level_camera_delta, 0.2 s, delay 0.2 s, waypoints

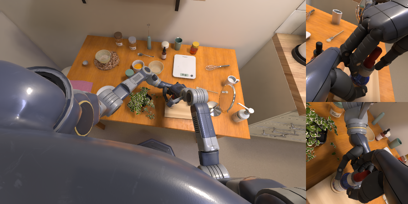R 122 660 322, 1 100 -1, -36 1 93, 43, tips 15 18 125, 24 76 126, 6 76 126, -10 40 66, -21 39 59. L 123 705 326, 31 56 -77, -93 0 -38, 39, tips 15 -18 124, 24 -71 125, 6 -72 125, -10 -42 56, -22 -42 51. Base. Head 22 66. Camera 782, 0 91 41, 100 0 0

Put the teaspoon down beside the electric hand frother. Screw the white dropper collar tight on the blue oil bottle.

R500499501500416501501t500501500i500500500m500500500l500500500 L500499500499500500486t501484497i499508498m499510497r500500500l500500500 B500500500 E500500
